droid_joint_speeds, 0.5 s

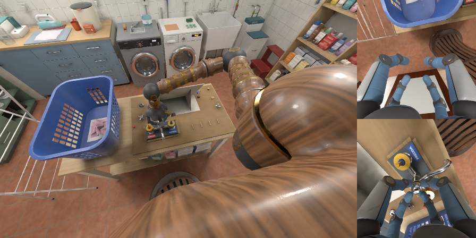R joints 42 82 -109 123 72 -79 -2, 520 -111 954, 0 0 -100, 8 100 0, 35, tips 0 -28 178, 27 1 178, 0 27 179, -27 0 179. L joints 102 100 -66 132 114 -100 144, 385 480 1306, 0 0 -100, 34 -94 0, 60, tips 0 40 178, 40 0 178, 0 -40 179, -40 0 178. Torso joints 428. Base. Head -28 58. Camera 96 -30 1657, 46 -25 -85, -47 -88 0

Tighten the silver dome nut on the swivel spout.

[-0.08, 0.20, -0.13, -0.01, 0.11, 0.22, -1.82, 0.82, 0.000, 0.000, 0.000, 0.000, 0.000, 0.000, 0.000, 0.000, 0.000, 0.000, 0.000, 0.000, 0.00, 0.00, 0.00, 0.00, 0.00, 0.00, 0.00, 0.69, 0.000, 0.000, 0.000, 0.000, 0.000, 0.000, 0.000, 0.000, 0.000, 0.000, 0.000, 0.000, 0.001, 0.000, 0.000, 0.000, 0.00, 0.00]
